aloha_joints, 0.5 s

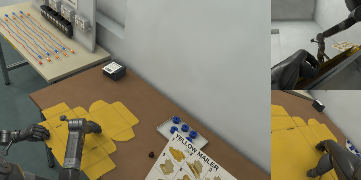R joints 36 15 -47 92 18 -72 29, 513 -37 25, 0 0 -100, 94 33 0, 85, tips 15 -3 125, 21 96 126, 4 97 125, -12 98 122, -28 97 105. L joints -15 24 -23 89 -9 47 23, 346 95 6, 71 -63 -33, -24 22 -94, 0, tips 16 -41 124, 22 -54 125, 5 -54 125, -12 -52 122, -28 -51 110. Torso joints 314. Base. Camera -30 -772 1171, 57 49 -66, 72 -68 12
[-0.267, 0.421, -0.403, 1.557, -0.157, 0.823, 0.403, 0.00, 0.016, -0.041, 0.124, 0.022, -0.054, 0.125, 0.005, -0.054, 0.125, -0.012, -0.052, 0.122, -0.028, -0.051, 0.110, 0.627, 0.268, -0.814, 1.606, 0.316, -1.258, 0.499, 0.88, 0.015, -0.003, 0.125, 0.021, 0.096, 0.126, 0.004, 0.097, 0.125, -0.012, 0.098, 0.122, -0.028, 0.097, 0.105, 0.314, 0.000, 0.000, 0.000]

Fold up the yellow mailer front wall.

[-0.341, 0.380, -0.380, 1.603, -0.154, 0.797, 0.345, 0.00, 0.020, -0.074, 0.105, 0.020, -0.035, 0.115, 0.005, -0.042, 0.119, -0.012, -0.046, 0.119, -0.028, -0.051, 0.110, 0.627, 0.267, -0.814, 1.605, 0.316, -1.258, 0.499, 0.88, 0.015, -0.003, 0.125, 0.021, 0.097, 0.126, 0.004, 0.097, 0.125, -0.012, 0.098, 0.122, -0.028, 0.098, 0.105, 0.314, 0.000, 0.000, 0.000]
